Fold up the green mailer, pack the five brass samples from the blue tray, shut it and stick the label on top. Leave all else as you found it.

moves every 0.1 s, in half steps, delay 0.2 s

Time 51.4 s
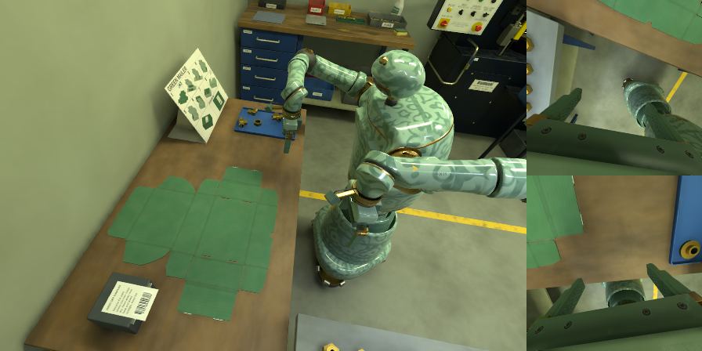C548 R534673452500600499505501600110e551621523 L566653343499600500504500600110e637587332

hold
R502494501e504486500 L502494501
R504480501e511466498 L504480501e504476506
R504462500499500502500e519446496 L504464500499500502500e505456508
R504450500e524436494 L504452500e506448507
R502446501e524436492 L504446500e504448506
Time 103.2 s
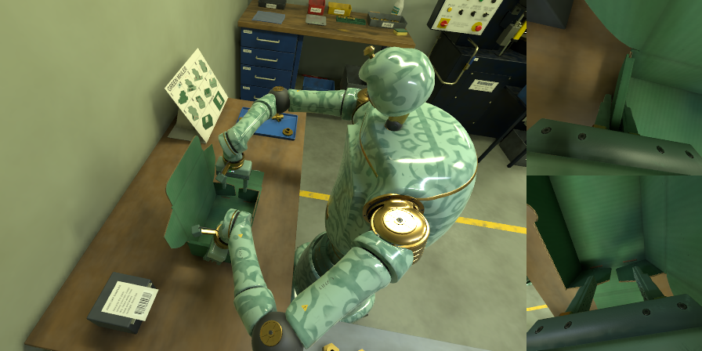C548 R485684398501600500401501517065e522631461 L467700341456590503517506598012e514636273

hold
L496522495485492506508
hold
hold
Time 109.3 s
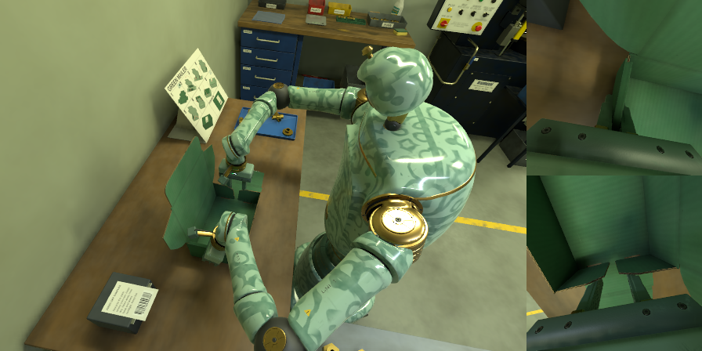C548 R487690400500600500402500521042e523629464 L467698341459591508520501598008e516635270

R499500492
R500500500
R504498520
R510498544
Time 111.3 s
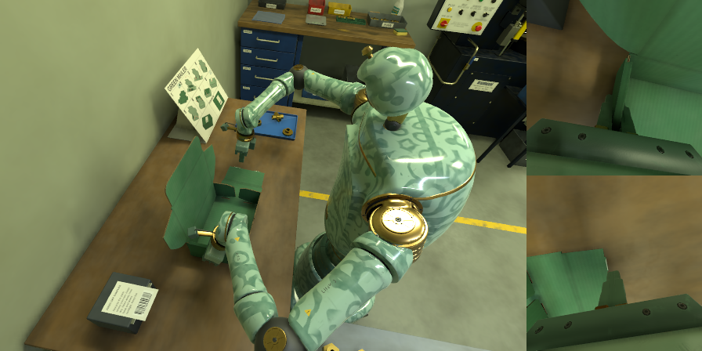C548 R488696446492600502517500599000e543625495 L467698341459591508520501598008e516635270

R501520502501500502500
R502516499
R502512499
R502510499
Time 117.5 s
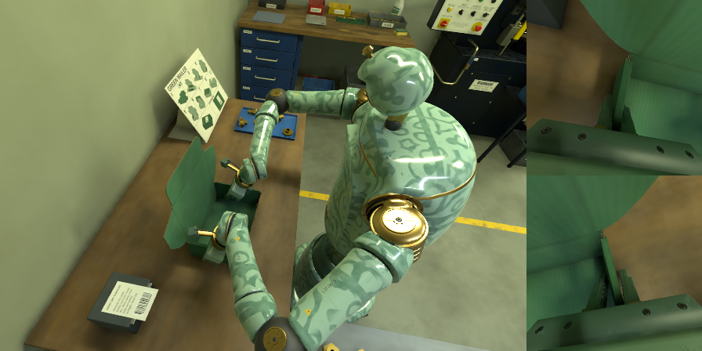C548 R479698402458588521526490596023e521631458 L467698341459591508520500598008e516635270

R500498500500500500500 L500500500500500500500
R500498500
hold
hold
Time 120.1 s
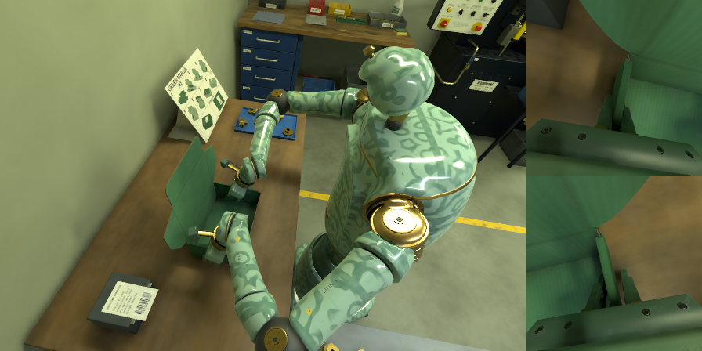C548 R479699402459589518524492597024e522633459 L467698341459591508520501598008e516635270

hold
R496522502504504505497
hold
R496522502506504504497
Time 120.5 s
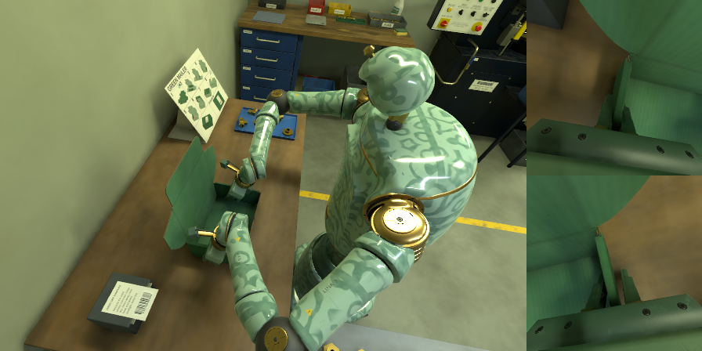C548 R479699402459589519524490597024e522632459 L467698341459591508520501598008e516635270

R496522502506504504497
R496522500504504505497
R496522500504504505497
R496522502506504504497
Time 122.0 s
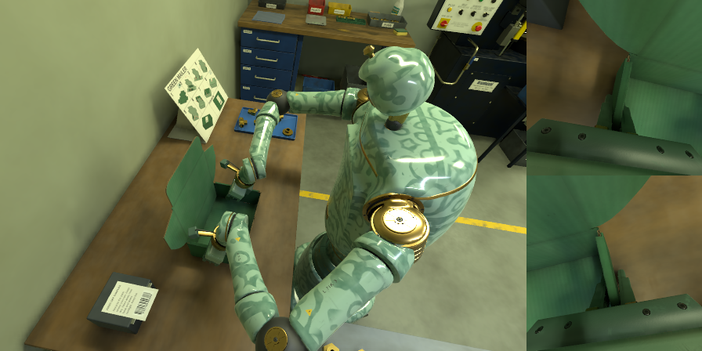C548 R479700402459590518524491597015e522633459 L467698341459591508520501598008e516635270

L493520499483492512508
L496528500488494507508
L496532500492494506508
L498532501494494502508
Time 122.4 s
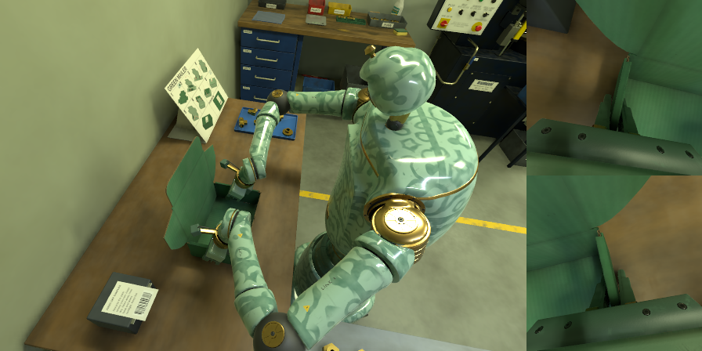C548 R479700402459590518524491597015e522633459 L467698340455589501518507598014e514635272

L498530501494494501508
L498526501494496502500
L496526502494496502508
hold
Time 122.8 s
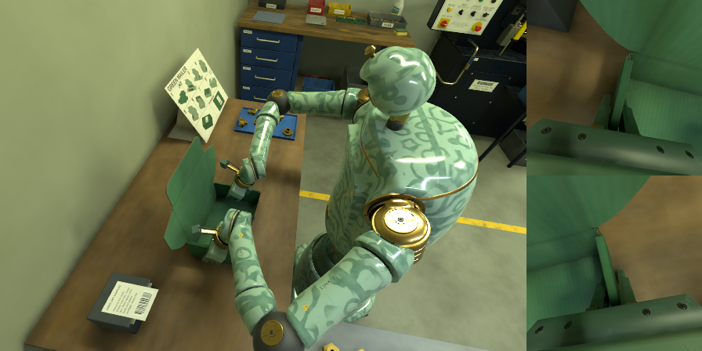C548 R479700402459590518524491597015e522633459 L467700340455589500517508598015e514636273

hold
R497504503507504506509
R496488502507504506519 L497524503
R497480497
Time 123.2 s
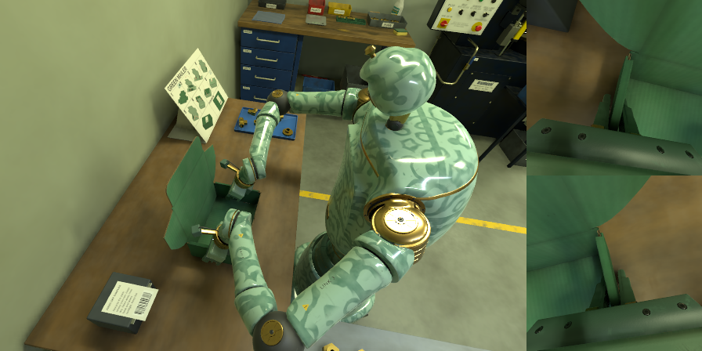C548 R479700402460590518525491597018e522633459 L467700340455589500517508598015e514636273

R497480493503500503514
R496484491494498502500
R494486487488494503514
R493482488485492505500
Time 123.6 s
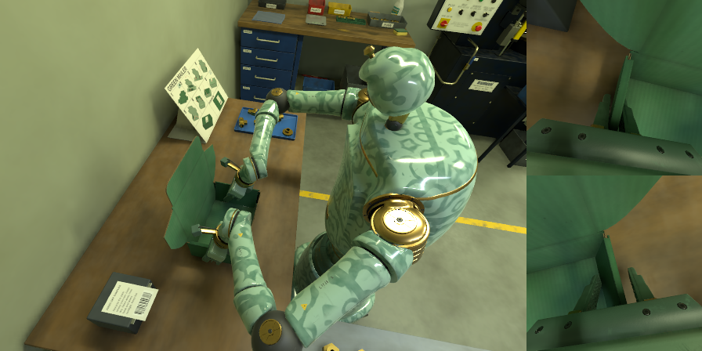C548 R479696401458589520525490596048e521630458 L467700340455589500516509598015e514636273

R492478486481490506506
R491476489476488506500
R490476491474486505500
R491476495469484505500
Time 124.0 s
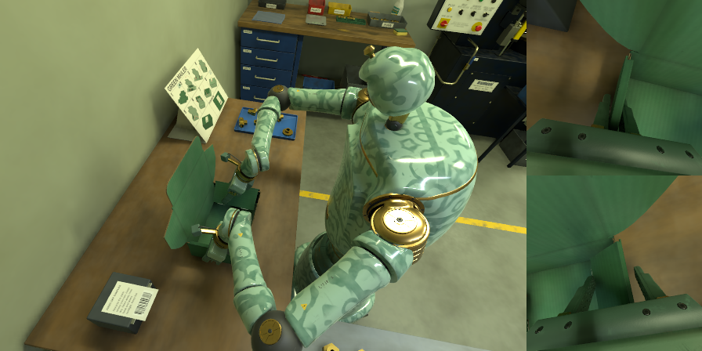C548 R478691398454588505519504598069e523630462 L467700340455589500516509598015e514636274

R493478499467484505500
R492480508470484506500
R496484517474486505497
R503488536481492497500
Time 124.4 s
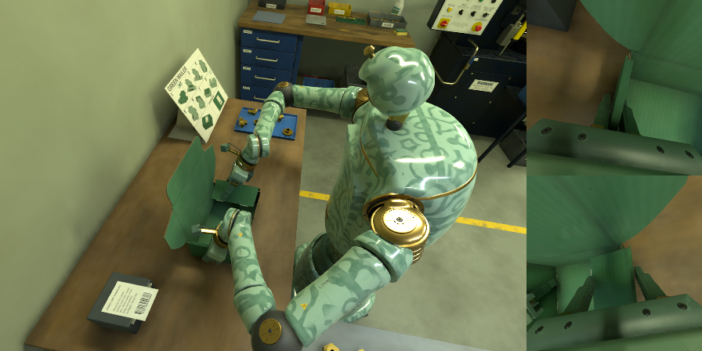C548 R476686397451585480507526596069e528633474 L467700340455589500516509598015e514636273

R509492551492498491500
R513492560500500485500
R514490562503502481500
R512482538503502488500
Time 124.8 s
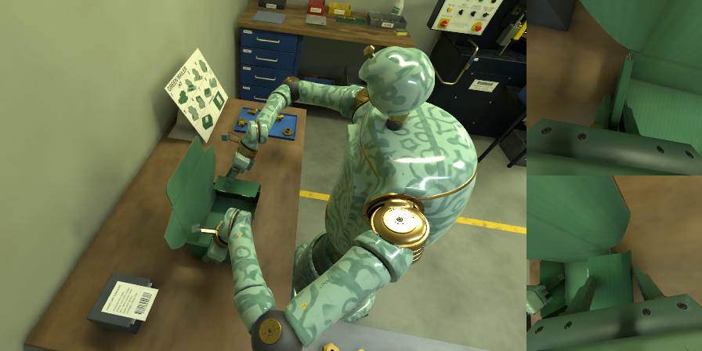C548 R478682406454583469503537593066e537634485 L467700340455589500516509598015e514636274

R509474511504496494510
R507472497511474495500
R508470494520450496500
R508470494524438496500
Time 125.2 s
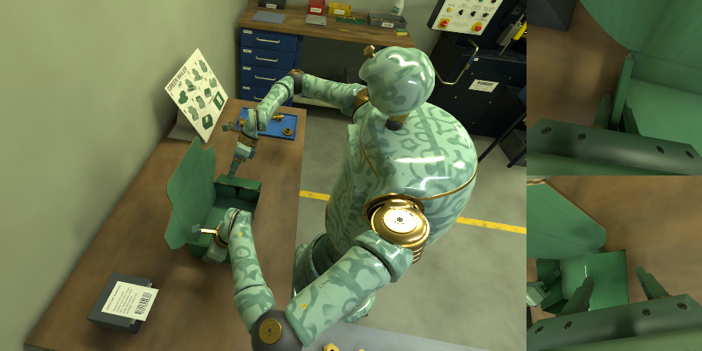C548 R481677412462587470503534594076e540628491 L467700340455589499516509598015e514636274

R508470494526436495500
R509472492526436495500
R510476487524436494500
R511480480524436494500
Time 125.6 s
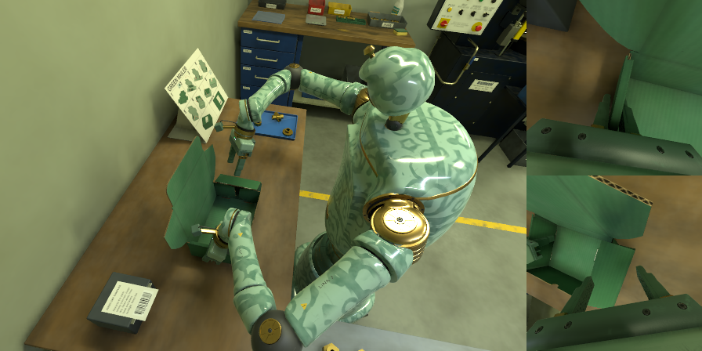C548 R484670411478593472460517590076e536621487 L467700340455589499516509598015e514636274

R510486474524436496500
R509496470526438495500
R504502470526438495500
R500508474524436496500
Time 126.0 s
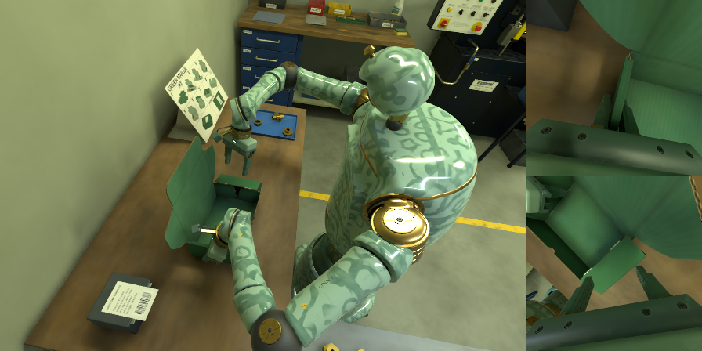C548 R487666406492598483422505562076e529616478 L467700340455589499516509598015e514636274

R498510481523440497500
R498508490514464498500
hold
hold
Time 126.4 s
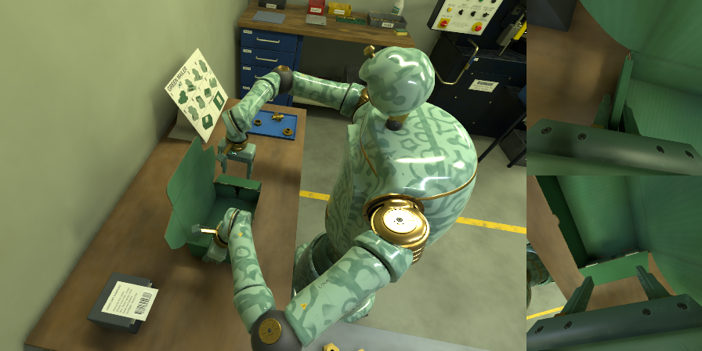C548 R487668400499600499403500522076e523614465 L467700340455589499516509598015e514636274

hold
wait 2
R496502502
R494502502
hold
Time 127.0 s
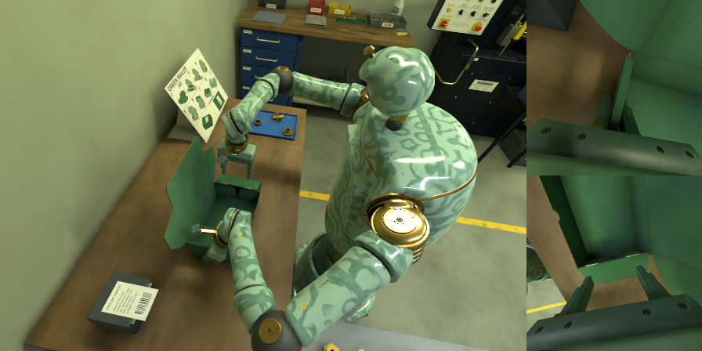C548 R487668400499600500402499521076e522614464 L467700340455589499516509598015e514636274

hold
hold
R493506479
R491510458
R490520452500498500500
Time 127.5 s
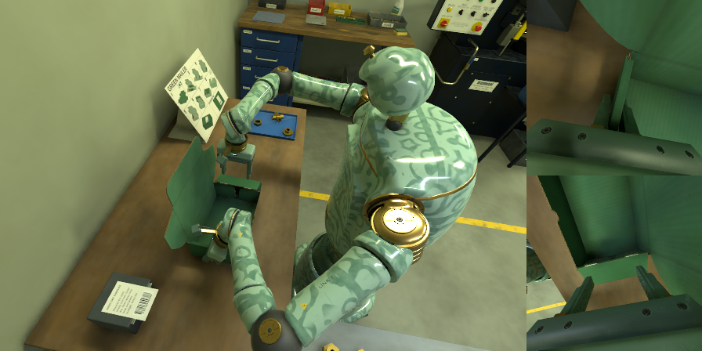C548 R487668400499600499402499521076e522614464 L467700340455589499516509598015e514636274

R490530456
R493546473
R498554494
R503544523
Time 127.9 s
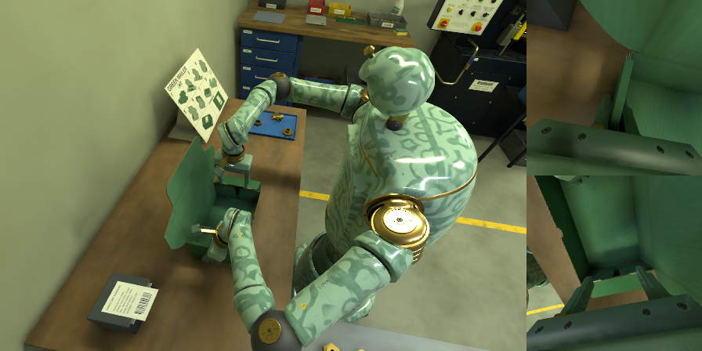C548 R485672391499600500402500520076e519617455 L467700340455589499516509598015e514636274

R506528543
R507514547
R506504539499498498500
R503502523
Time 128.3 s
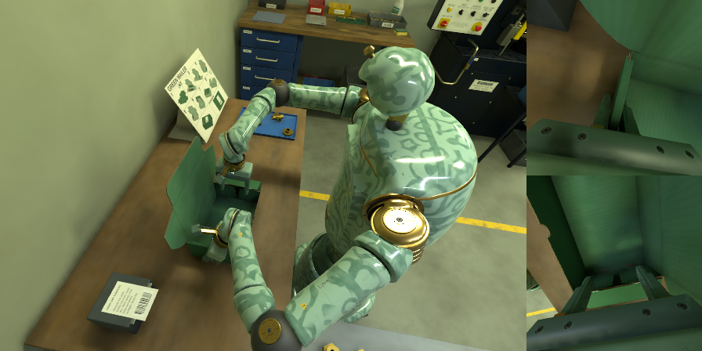C548 R486681394499600500402499520076e520623458 L467700340455589499516509598015e514636274

hold
hold
hold
R499504503 L497510499
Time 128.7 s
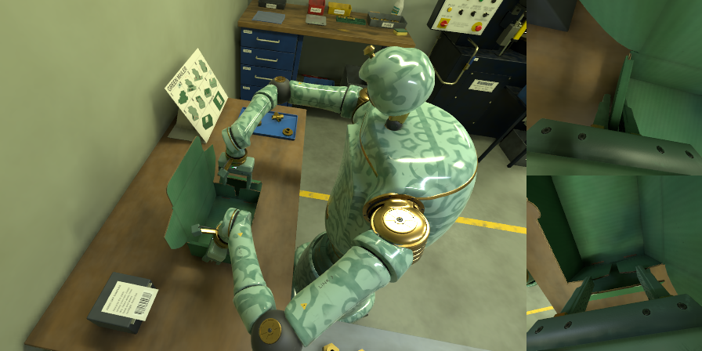C548 R487681400500600499402500519076e522623463 L467700340455589499516509598015e514636274

R498508505500500500490 L497502499
R500512504 L498500501
R501514502500500500484
R503518501
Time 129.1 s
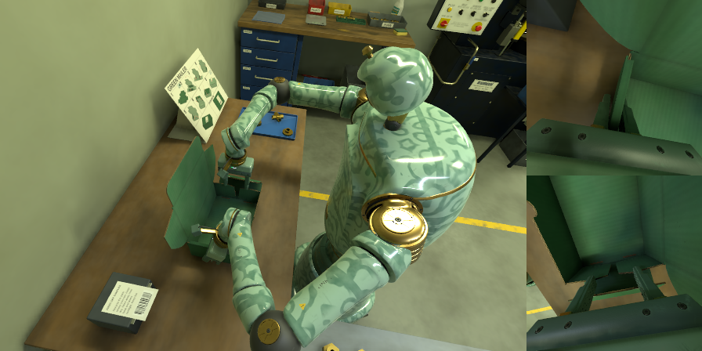C548 R487683400500600499402500520066e522623464 L467700341455589499516509598015e514636273

R503524501 L497500497
R503524501
L497502497
L497508497
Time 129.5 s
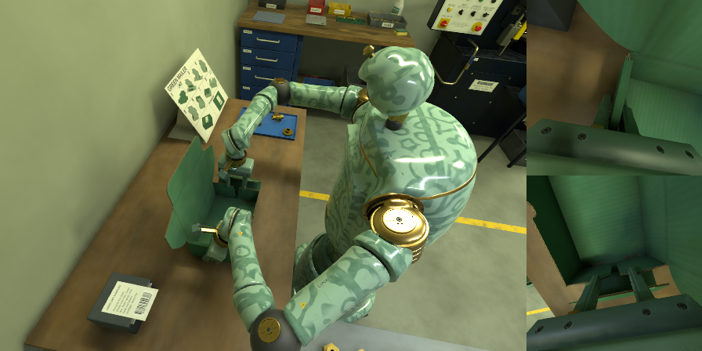C548 R486684401499600499402500520049e522624464 L467700341455589499516509598015e514636274

L497514497
L497518497
L497522497
hold
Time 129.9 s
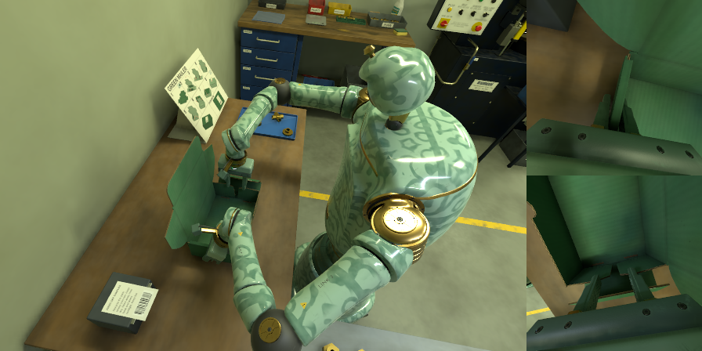C548 R486684400499600499402499520048e522625464 L467700341455589499516509598015e514636274

L497522497
hold
L497522497
hold
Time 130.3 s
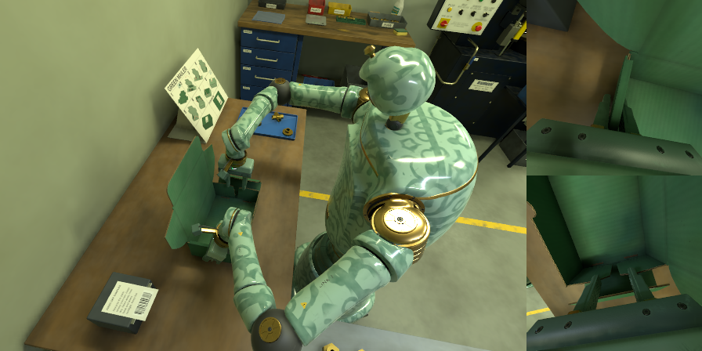C548 R486684400499600499402499520048e522625464 L467700341455589499516509598015e514636274

hold
hold
R502522499500500500495
hold
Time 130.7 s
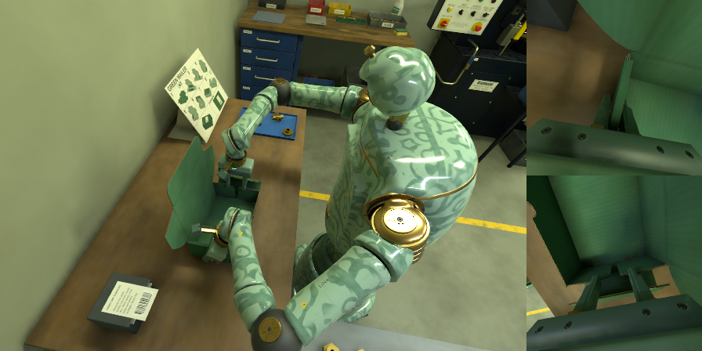C548 R486684401499600499402499520048e522625464 L467700341455589499516509598015e514636274

hold
hold
R502518499501500497495
hold
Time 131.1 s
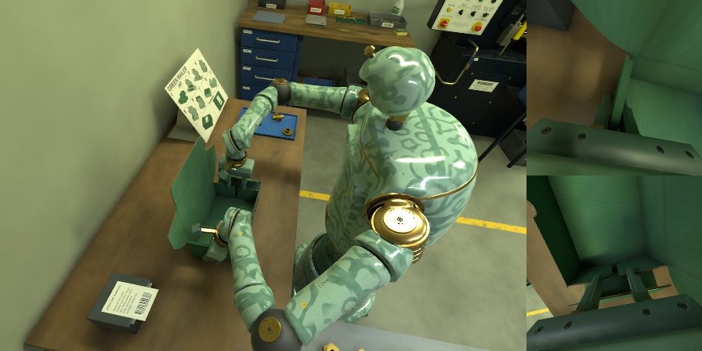C548 R487684400499600499402499520043e523625464 L467700341455589499515509598015e514637274

R500518500500500500497
L497524497
hold
hold
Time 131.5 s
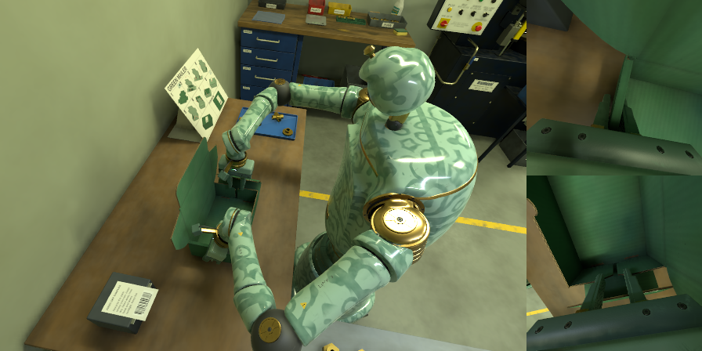C548 R487685400499600499402499520034e522625464 L467700341455589499516509598015e514637274

hold
hold
L497524497497498503511
hold
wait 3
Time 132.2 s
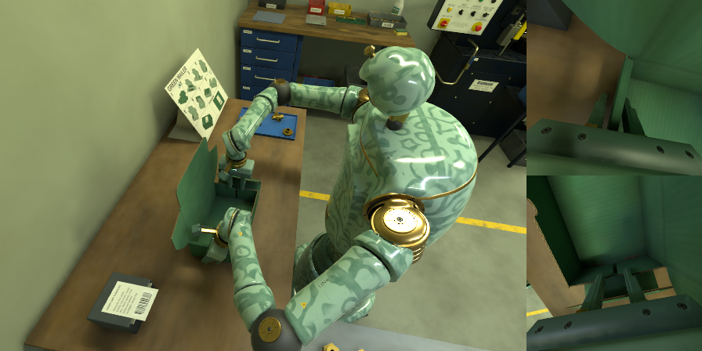C548 R487685400499600499402499520034e523625464 L467700341455589498515509598026e513637274

hold
hold
hold
L496522500
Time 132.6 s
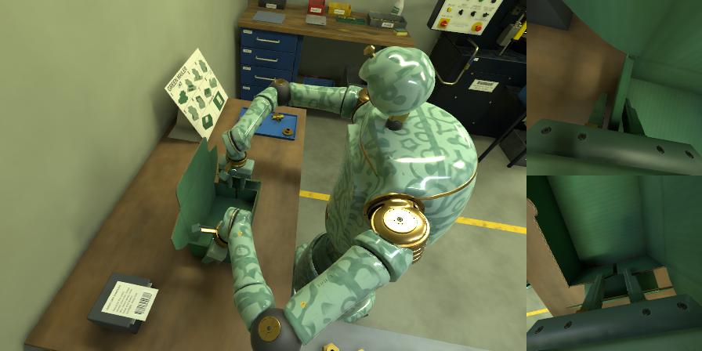C548 R487685400499600499402499520034e523625464 L467701340455589498515510598026e513637274

L496520500502500504500
L498504501510504498500
L497486503519508494500
L496482502514506498500
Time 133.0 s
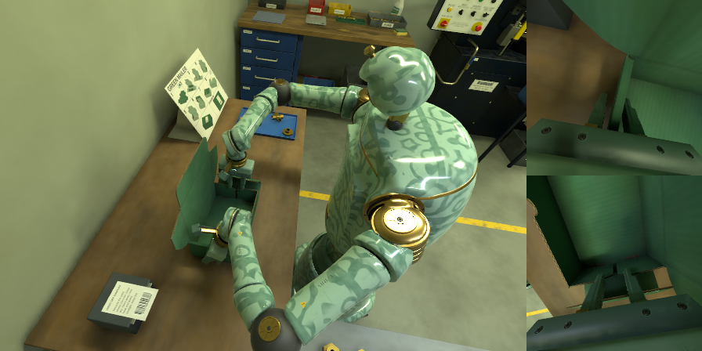C548 R487685400499600499402499520034e523625464 L467701341456590498515509598026e513637274

L499490503
hold
L499500503502500499500
hold
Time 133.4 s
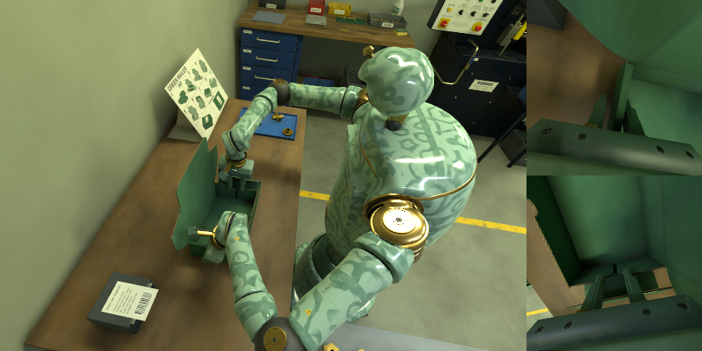C548 R487685400499600499402499520033e523625464 L467698341459591508519501598026e516635271

L500502500500500500474
L500502500
hold
R501516502
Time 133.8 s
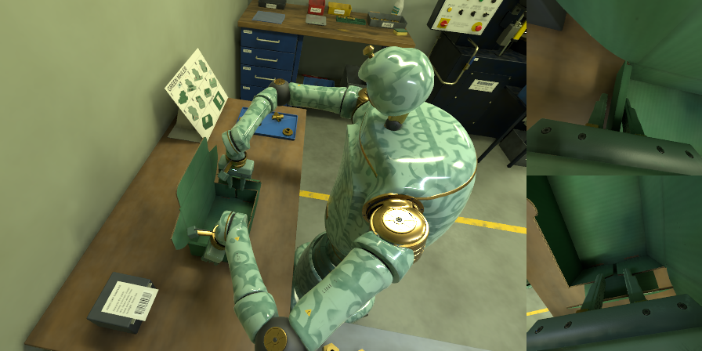C548 R487685400499600499402499520033e523625464 L467698341459591508519500598012e516635270

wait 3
L499504498
L499508498
hold
hold
R501500502
R501484502
R504472500
